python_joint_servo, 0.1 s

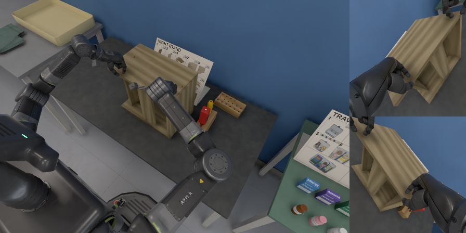R joints 82 12 -74 89 51 -77 49, 521 73 353, 5 3 -100, 90 43 6, 5, tips 15 32 124, 15 62 125, 6 43 74, -10 40 66, -22 39 60. L joints 50 57 -26 96 71 -78 -3, 519 352 353, 6 -2 -100, -91 41 -6, 5, tips 15 -32 125, 15 -61 125, 6 -44 74, -10 -40 66, -21 -39 60. Torso joints 346. Base. Camera 91 -311 1050, 45 34 -83, 60 -80 0
right.servo_j([1.437, 0.205, -1.285, 1.559, 0.896, -1.350, 0.863])
right.gripper.move(0.005)
right.move_thumb(0.015, 0.032, 0.124)
right.move_index(0.015, 0.062, 0.125)
right.move_middle(0.006, 0.043, 0.074)
right.move_ring(-0.010, 0.040, 0.066)
right.move_little(-0.022, 0.039, 0.060)
left.servo_j([0.874, 0.991, -0.450, 1.667, 1.236, -1.368, -0.045])
left.gripper.move(0.005)
left.move_thumb(0.015, -0.032, 0.125)
left.move_index(0.015, -0.061, 0.125)
left.move_middle(0.006, -0.044, 0.074)
left.move_ring(-0.010, -0.040, 0.066)
left.move_little(-0.021, -0.039, 0.060)
torso.move(0.346)
base.move(0.000, 0.000, 0.000)

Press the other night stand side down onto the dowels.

right.servo_j([1.424, 0.192, -1.303, 1.527, 0.920, -1.362, 0.844])
right.move_thumb(0.015, 0.032, 0.125)
right.move_index(0.016, 0.061, 0.126)
right.move_middle(0.006, 0.043, 0.075)
right.move_little(-0.021, 0.039, 0.060)
left.servo_j([0.874, 0.976, -0.479, 1.644, 1.232, -1.394, -0.056])
left.gripper.move(0.006)
left.move_thumb(0.015, -0.032, 0.124)
left.move_index(0.015, -0.061, 0.126)
left.move_middle(0.007, -0.044, 0.074)
left.move_ring(-0.011, -0.040, 0.066)
torso.move(0.345)
